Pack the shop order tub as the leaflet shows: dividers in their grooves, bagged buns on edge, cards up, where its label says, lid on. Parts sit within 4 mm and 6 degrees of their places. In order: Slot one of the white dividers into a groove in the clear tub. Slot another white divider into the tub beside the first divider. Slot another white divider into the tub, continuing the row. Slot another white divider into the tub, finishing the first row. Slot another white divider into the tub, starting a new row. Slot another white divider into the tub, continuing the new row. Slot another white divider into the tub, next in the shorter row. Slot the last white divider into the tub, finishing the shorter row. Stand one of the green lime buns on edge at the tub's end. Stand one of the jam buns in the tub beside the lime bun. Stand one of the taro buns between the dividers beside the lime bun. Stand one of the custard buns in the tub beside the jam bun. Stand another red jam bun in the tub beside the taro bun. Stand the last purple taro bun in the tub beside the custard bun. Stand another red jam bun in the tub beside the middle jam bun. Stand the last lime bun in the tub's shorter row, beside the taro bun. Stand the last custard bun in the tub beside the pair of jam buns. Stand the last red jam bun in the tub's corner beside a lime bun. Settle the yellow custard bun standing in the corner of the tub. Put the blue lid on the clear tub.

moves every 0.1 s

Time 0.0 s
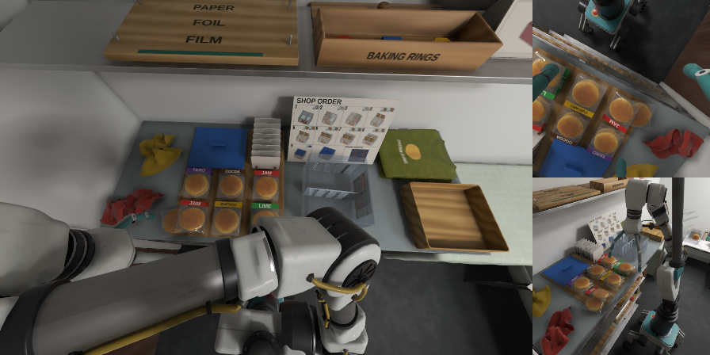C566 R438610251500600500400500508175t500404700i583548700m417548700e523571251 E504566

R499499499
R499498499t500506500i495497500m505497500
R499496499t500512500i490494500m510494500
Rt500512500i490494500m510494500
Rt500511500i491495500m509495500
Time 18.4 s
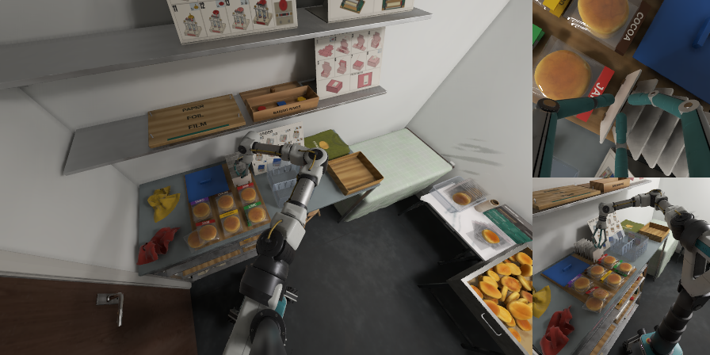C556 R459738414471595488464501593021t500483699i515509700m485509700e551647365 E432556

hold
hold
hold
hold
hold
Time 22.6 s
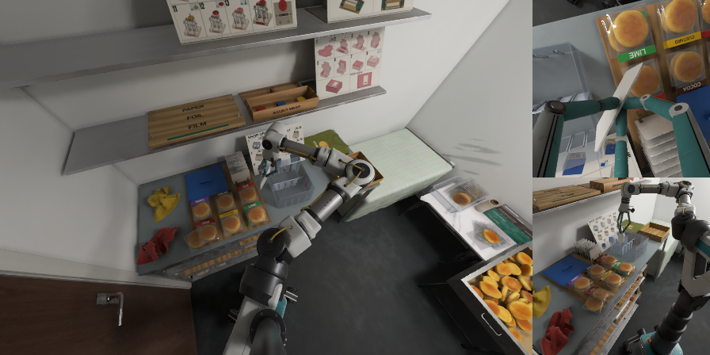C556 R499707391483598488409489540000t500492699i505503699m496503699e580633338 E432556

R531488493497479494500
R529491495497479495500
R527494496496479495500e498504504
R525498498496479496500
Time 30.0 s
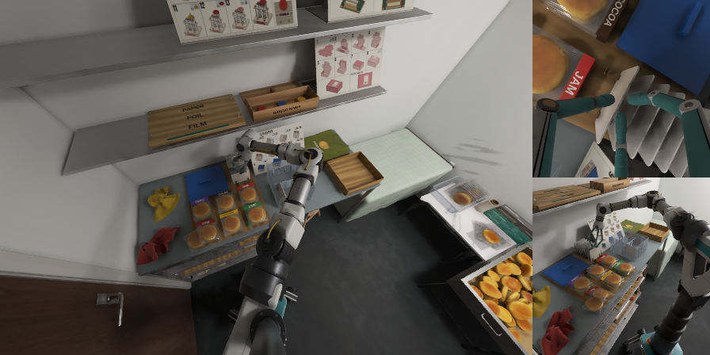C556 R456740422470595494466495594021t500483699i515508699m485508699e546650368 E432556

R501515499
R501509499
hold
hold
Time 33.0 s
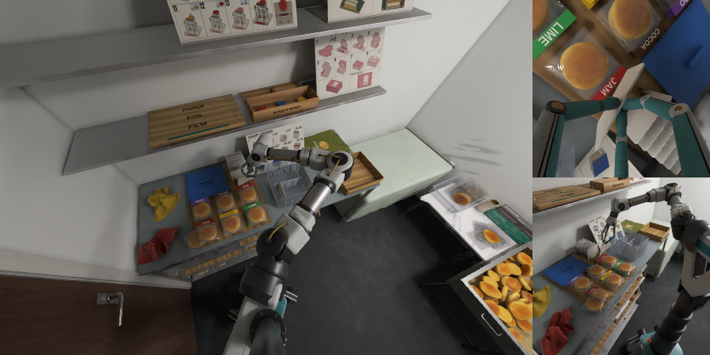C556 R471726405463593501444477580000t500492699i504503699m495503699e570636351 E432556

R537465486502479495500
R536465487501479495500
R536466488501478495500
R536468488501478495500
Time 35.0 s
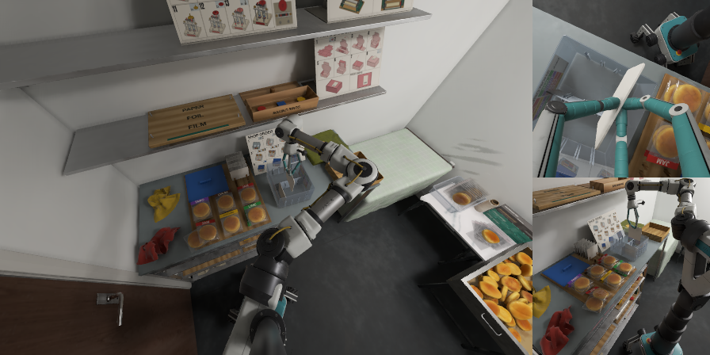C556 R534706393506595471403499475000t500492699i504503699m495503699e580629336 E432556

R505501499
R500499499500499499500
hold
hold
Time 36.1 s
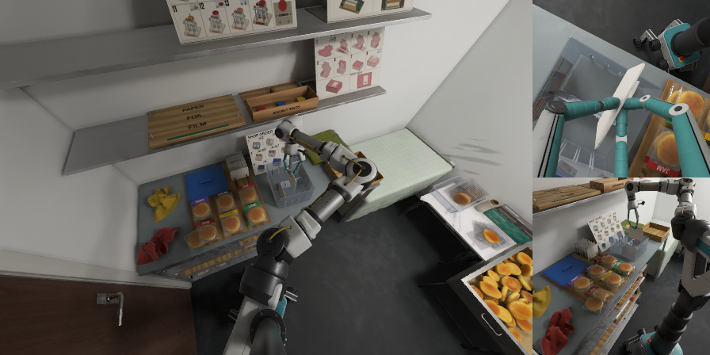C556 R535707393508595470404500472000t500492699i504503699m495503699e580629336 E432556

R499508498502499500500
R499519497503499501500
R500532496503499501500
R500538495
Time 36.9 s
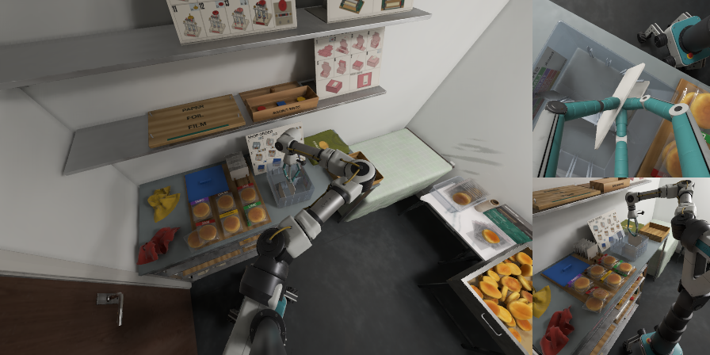C556 R536724392508596473404500471000t500492699i504503699m495503699e581632336 E432556

R499525499
R499531499e495510510
R499537499e494513512
R499538499501500500500e494513512
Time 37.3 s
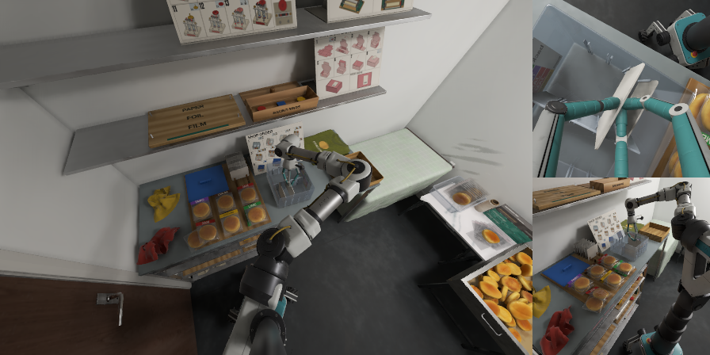C556 R536735392508596473404499471000t500492699i504503699m495503699e580634339 E432556

R499535499
R499528499
R499518499
hold
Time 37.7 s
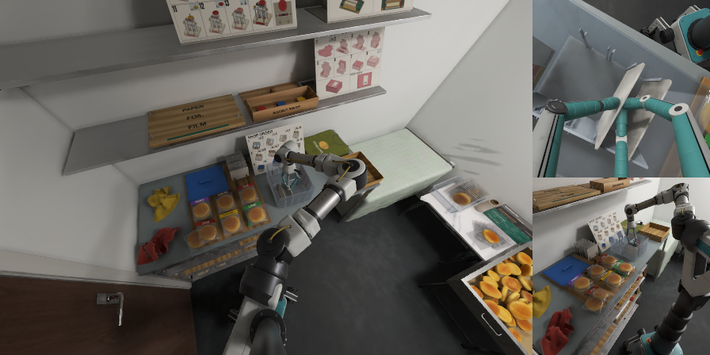C556 R535746392508596473404500471000t500492699i504503699m495503699e578636341 E432556

hold
hold
hold
R499500499t500505498i493496497m507496497
R499499499t500501500i499500500m500500501
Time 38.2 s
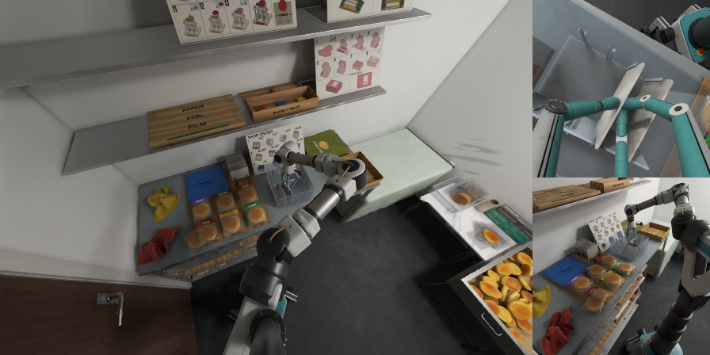C556 R535746392508596474404500471000t500492699i504503699m495503699e578636341 E432556

R499488499t500499500i501500500m499500500
R499474499t500499500i501501500m499501500
R499458499t500498499i502501499m498501499
R496451499500502500500t500498500i502501500e505495492
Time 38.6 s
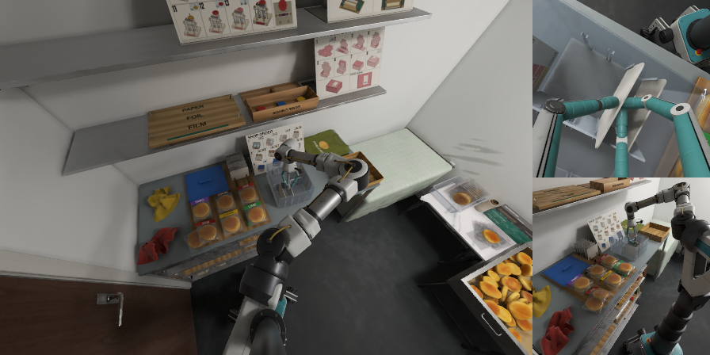C556 R535740392508596474404500471005t500490699i506505699m493505699e579635339 E432556

R489457500501506500500t500493500i508504500m493503500
R480468501502512501500t500494501
R472482503504517501500i506502500
R466491503504520501500m498501500
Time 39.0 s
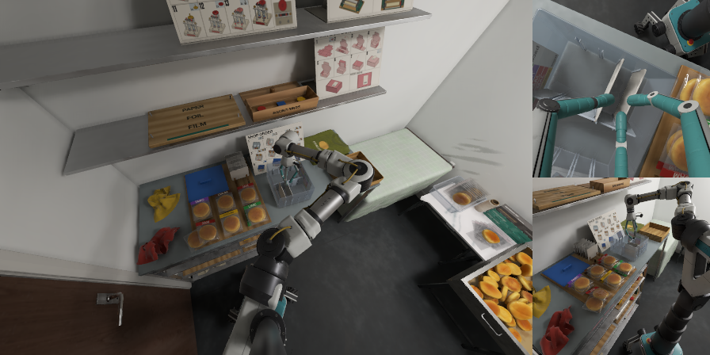C556 R530728393504597476402500482019t500483700i513509699m487508699e580633338 E432556

R463497504504522501500
R461500504504522502500
R459501505504523502500
R458502506504523503500
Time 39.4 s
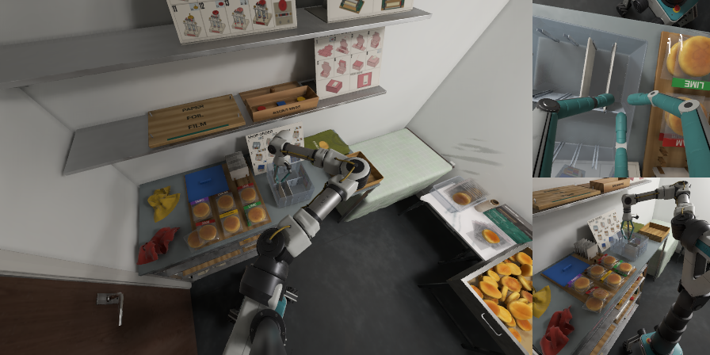C556 R517728395497598481400499508020t500483700i514508699m486508699e578633341 E432556

R456504507503523503500e488508516
R454506507503523503500e487512518
R452508508502523504500e484512520
R450509510502523504500e481511522
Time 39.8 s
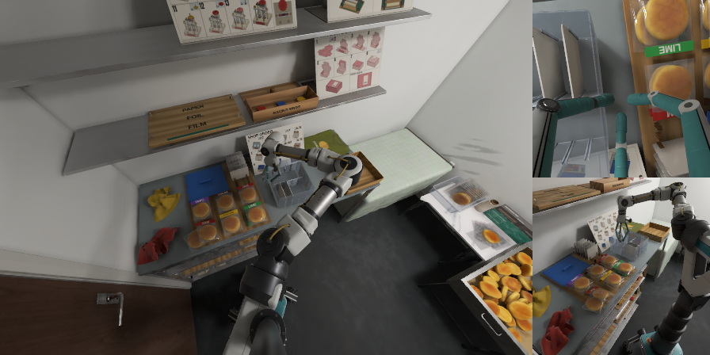C556 R501730398490598486406495535020t500483700i514508699m486508699e574636346 E432556

R447511511502523504500e478513524
R444513512501523504500e474513526
R444515514501523505500e471515527
R445515517500523505500e470516526
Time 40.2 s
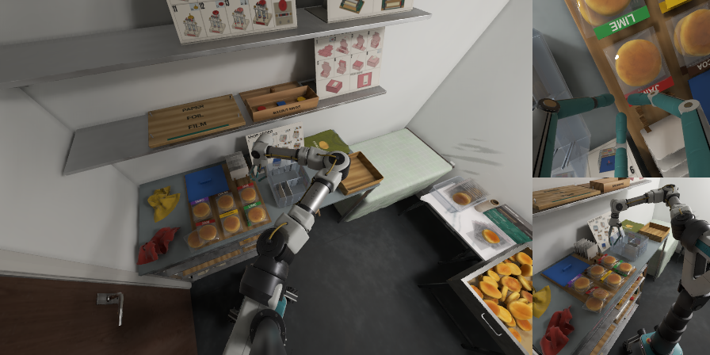C556 R484734403483598490418491556020t500483700i514508699m486508699e566640355 E432556

R449513521500523505500
R453510525499522505500
R459507529499522505500
R464504533499522506500
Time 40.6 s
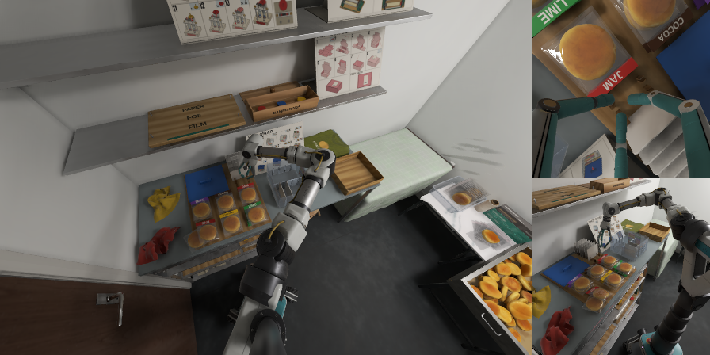C556 R465739412475597495439488578020t500483700i514508699m486508699e556645363 E432556

R470501535498522506500
R474499535498521505500
R481498530498518504500
R486497524498514504500
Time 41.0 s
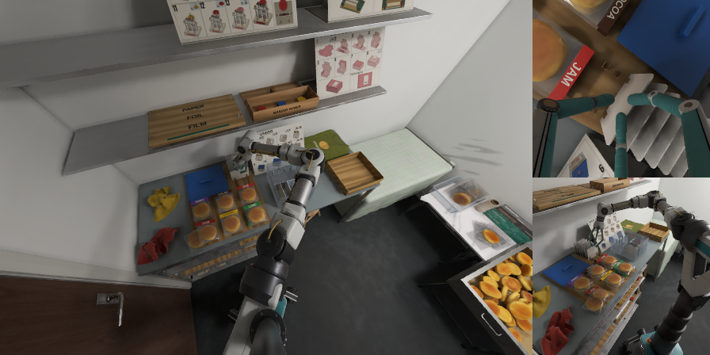C556 R455739425469595499460488591020t500483700i514508699m486508699e548650367 E432556

R493496515
hold
hold
hold
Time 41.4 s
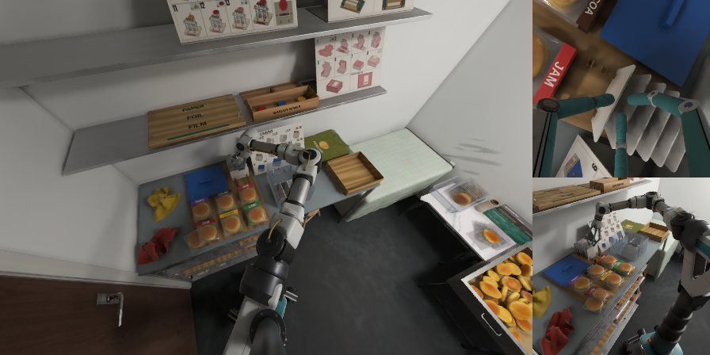C556 R453738429466594500467488594020t500483700i514508699m486508699e546651368 E432556

hold
hold
R500499498
R501499498
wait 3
R501506497501501500500
R501512497501501499500
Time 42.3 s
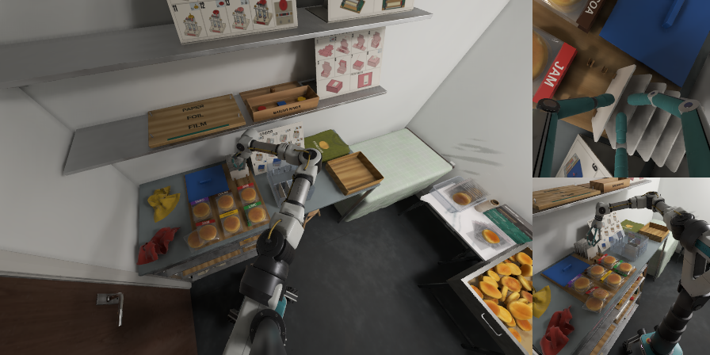C556 R453739429466594501467488594020t500483700i514508699m486508699e546651368 E432556

R501516497
R501514498
hold
R501503498
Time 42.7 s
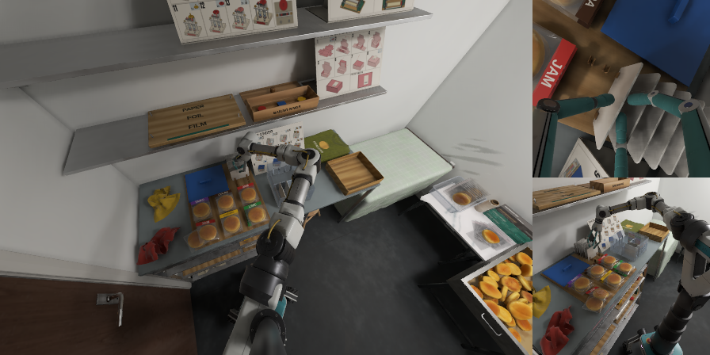C556 R454744429467594501468488594020t500483700i514508699m486508699e545651368 E432556

hold
R500499498
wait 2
R500499498t500506499i496498500m504498500
R501500498
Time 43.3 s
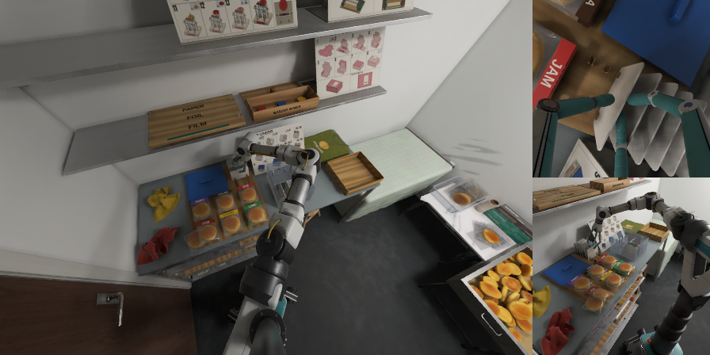C556 R454745429467594501468487594018t500484700i513508699m487508699e545651368 E432556

Rt500505500
R501500498t500504500i496498500m504498500
Rt500504500m503498500
Rt500505500i496498500m503498500
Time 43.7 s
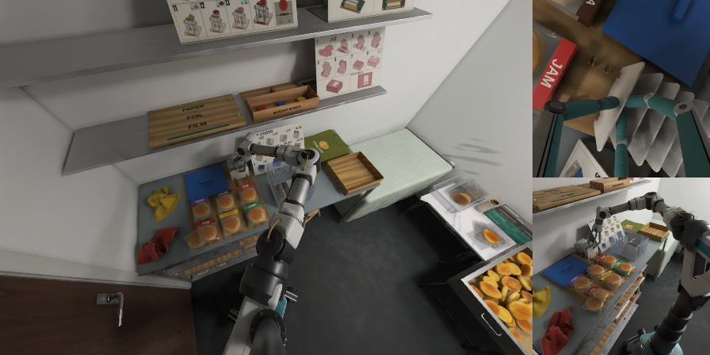C556 R454746429467594501468487594007t500491699i509505699m492505699e545651368 E432556

Rt500499500i496497500m504497500
R500497498m499500500
R500488498i496496500m499500500
R501479498t500503499i498498499m503498499
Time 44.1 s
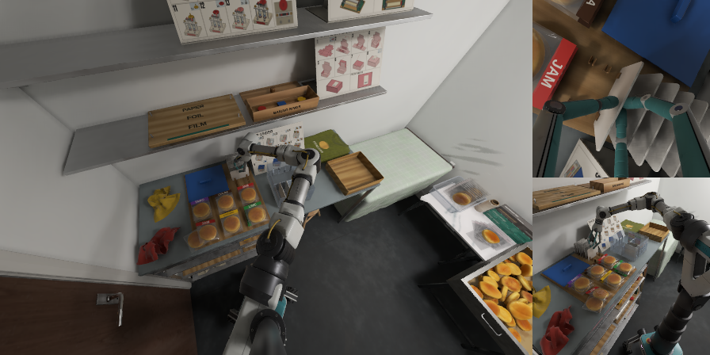C556 R454745429467594501468488594005t500489700i505504700m492505699e545651368 E432556

R503473494502498500500t500508498i493496497m509495497
R508473488503496500500t500512496i489493494m514492494
R515477476506491501500t500512496i487492494m513492494
R523482465508486501500m513492494e536484479
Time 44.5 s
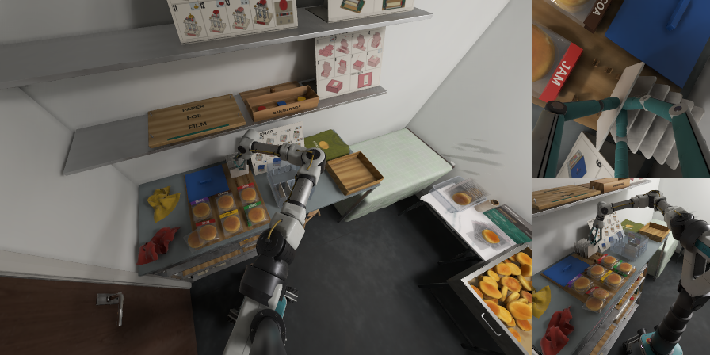C556 R455737427467594503465485592000t500492699i504503699m495504699e551648366 E432556

R530483457510482500500
R534481456511479498500i488492494
R537477460509478497500
R540472466508478495500
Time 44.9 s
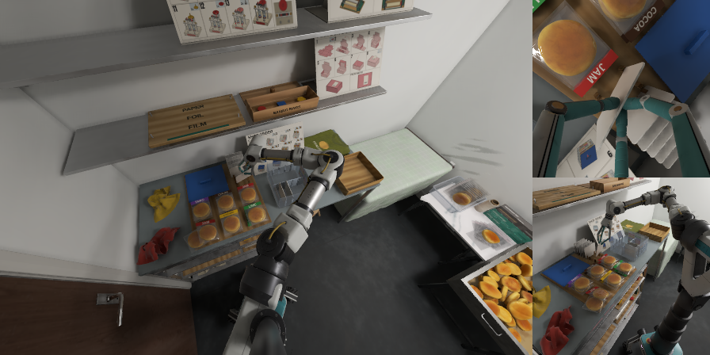C556 R466731412467594508444474578000t500492699i504503699m495503699e565641356 E432556

R543466474505478493500
R545462481503478492500
R545460487500478491500e517492481
R545461491499479491500e513496485
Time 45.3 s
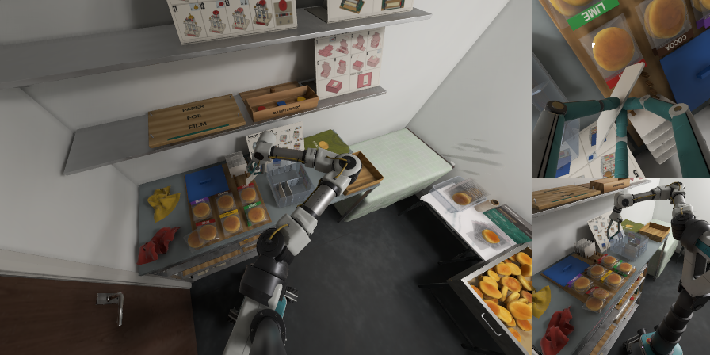C556 R482719405473596505424476560000t500492699i504503699m495503699e574635346 E432556

R546464493498479490500
R547467494497478491500
R548472494496478491500
R548477494496478492500
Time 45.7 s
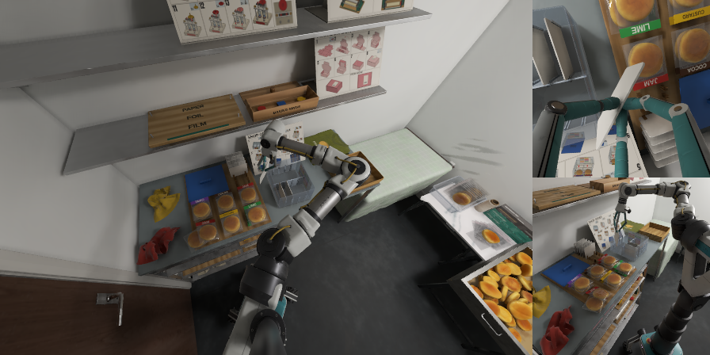C556 R498708402483599497409486539000t500492699i504503699m495503699e578633341 E432556

R548482494495478492500
R548487494494478493500
R549491494493478494500e504501496
R550495495493479495500
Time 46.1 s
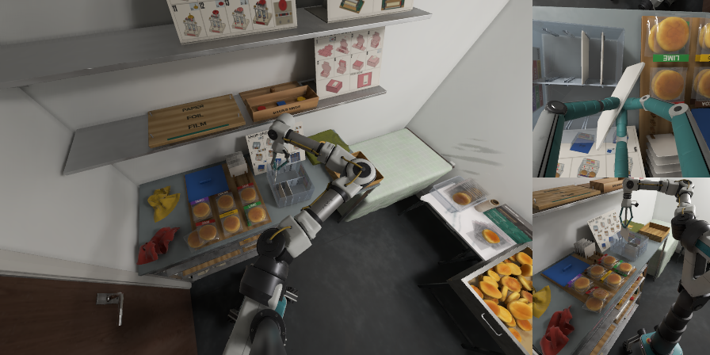C556 R513703400492599489402494517000t500492699i504503699m495503699e580631337 E432556

R550500495492479495500
R550504494492479495500
R549507495492479496500
R548508495491480497500e499496499
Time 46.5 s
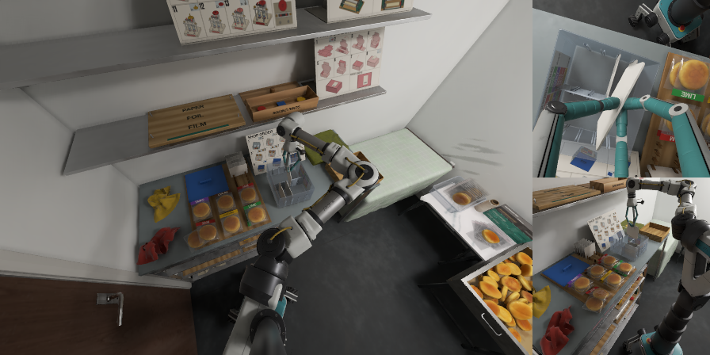C556 R534704398502597478401500489000t500492699i504503699m495503699e582632335 E432556

R540508495492483498500e496490501
R530506496494487498500e495490502
R517503497497492499500
R508500498
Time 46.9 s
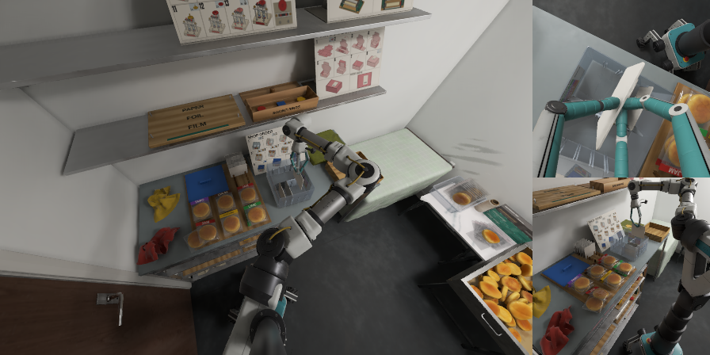C556 R546707396508595471404499473000t500492699i504503699m495503699e581628334 E432556

hold
R500498499500500499500
hold
hold
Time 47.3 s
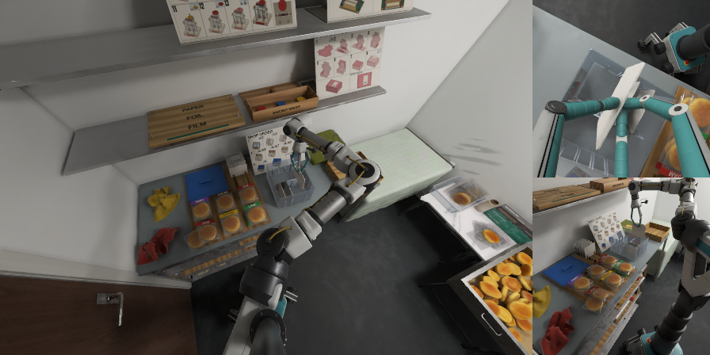C556 R547707396509595471404500472000t500492699i504503699m495503699e581628334 E432556

R498509498502500501500
R499519496504501503500
R499532495504501503500
R500538495
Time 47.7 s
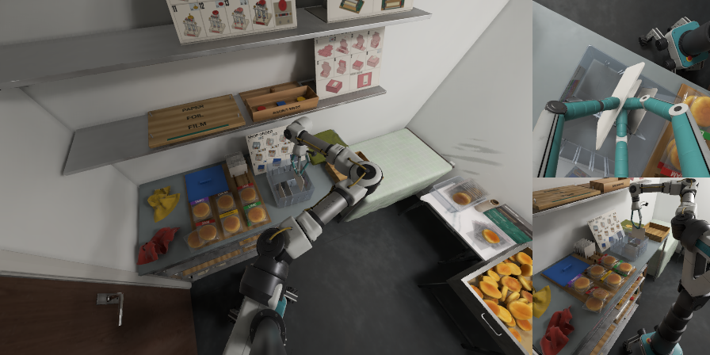C556 R546713396506596473404499473000t500492699i504503699m495503699e583629332 E432556

R500537496
R499531497
R499524498
R499522498
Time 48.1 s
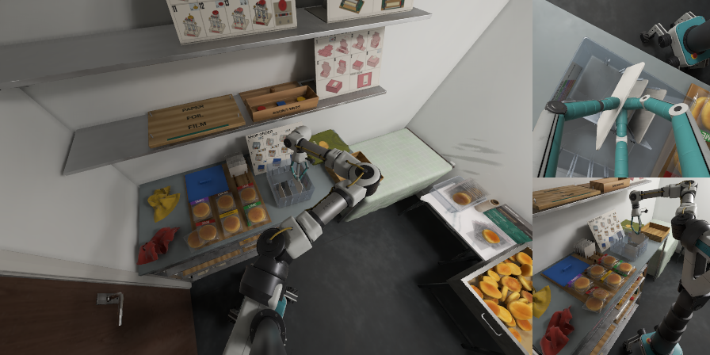C556 R546724395506596474404498473000t500492699i504503699m495503699e583631333 E432556

R499526499
R499532499501500500500
R499537500e495514512
R499538499e495514512
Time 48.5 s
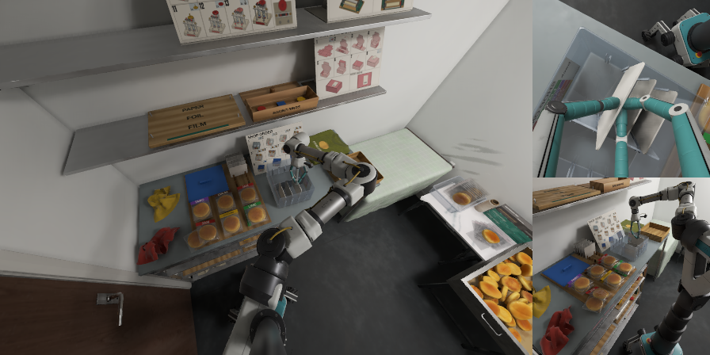C556 R546735395506596474404498473000t500492699i504503699m495503699e582634335 E432556

R499535499e494514513
R499528499e494511512
R499518499
hold
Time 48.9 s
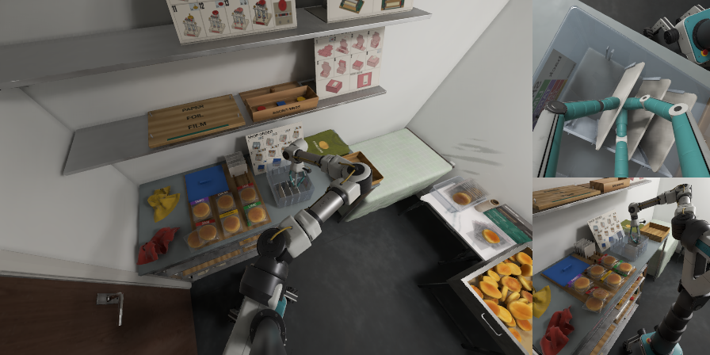C556 R546746395506596474404498473000t500492699i504503699m495503699e581637337 E432556

hold
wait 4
R499498499
R498498500
hold
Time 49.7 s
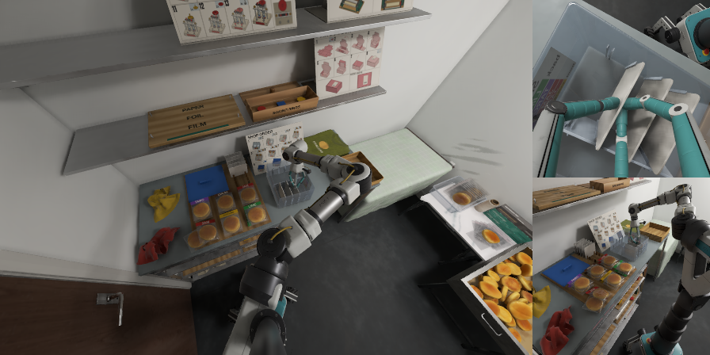C556 R546747395506597475404498473000t500492699i504503699m495503699e581637338 E432556

hold
hold
R499500499t500509497i490493495m511493496
R499498499t500502498i498498497m502498498
R499489499t500494500i507503500m493503500
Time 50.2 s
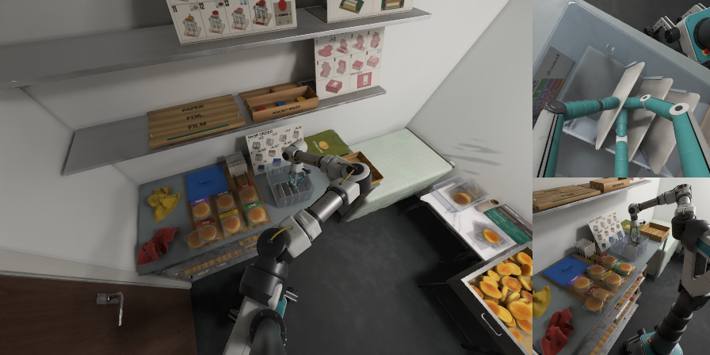C556 R546747395506597475404498473002t500491699i505504698m495504698e581637338 E432556

R499476499t500492501i510505501m490505501
R499461499t500492501
R497453499500501499500t500496501
R489456501502505498500t500499500
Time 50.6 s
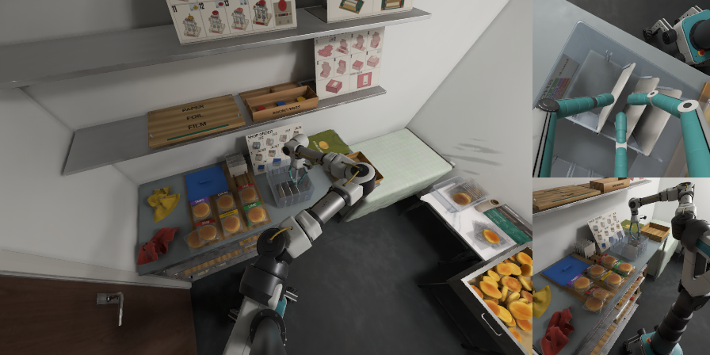C556 R546734395506597475404499473021t500482700i514508700m486508700e582634335 E432556

R479464502504509497500e497495502
R469477504507514495500e493497508
R462486506508517494500e490499513
R458492506509519494500e487499517
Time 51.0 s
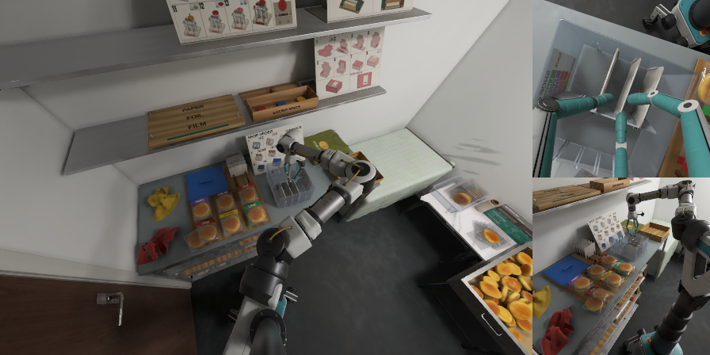C556 R536726398508598482401506490021t500483700i514508700m486508700e581632336 E432556

R455494507510519495500e485501519
R455496507511520495500e484501520
R455498507511520496500e482503522
R455499508511520496500e481505523
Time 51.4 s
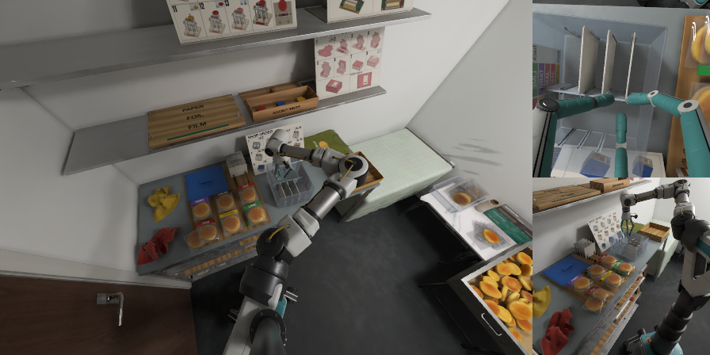C556 R521726402511599492402512514021t500483700i514508700m486508700e577631342 E432556

R454501509511520497500
R453504509512520497500
R453506509512520498500
R452509509512520498500
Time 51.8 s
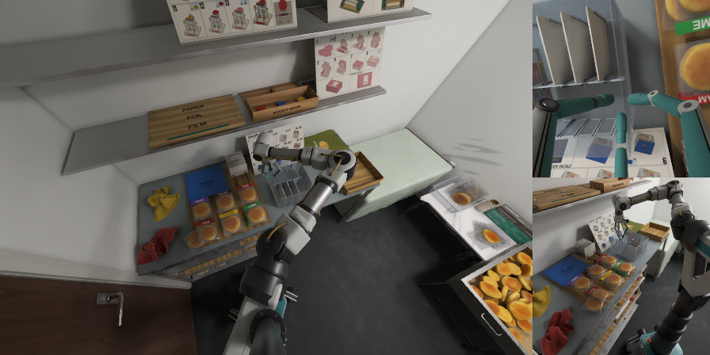C556 R508727405514599501407513536021t500483700i514508700m486508700e569633350 E432556

R452511510512520499500
R451515511512519499500
R450517513512519500500
R449518515512519500500
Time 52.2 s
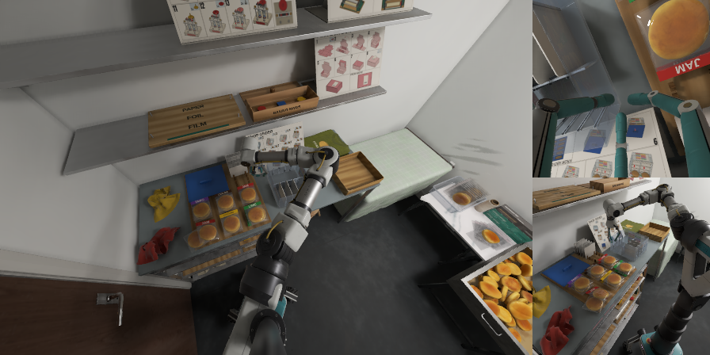C556 R489733411518598512420507560021t500483700i514508700m486508700e558639360 E432556

R448517517513520500500
R448515521512520500500
R447512524512520500500
R448508528511520500500
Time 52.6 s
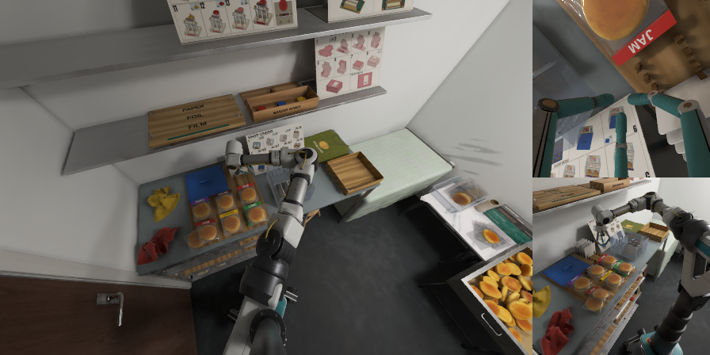C556 R472738420522595520437498577021t500483700i514508700m486508700e543651370 E432556

R448505530511520500500
R451502531510519500500e441537513
R455500530509518500500e441531509
R462497526508515500500
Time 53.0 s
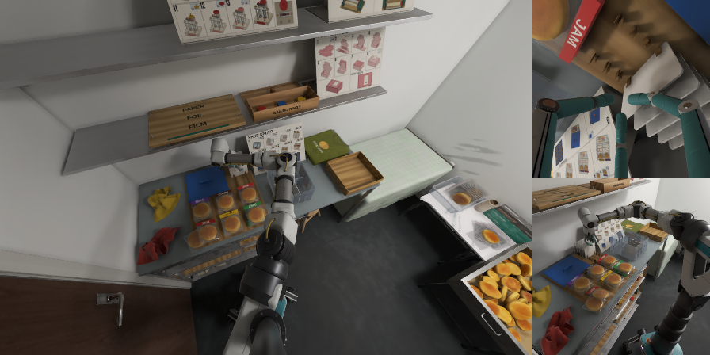C556 R456739431527593524456490589021t500483700i514508700m486508700e523664375 E432556

R470497520507511500500
R482497512505507500500
hold
hold
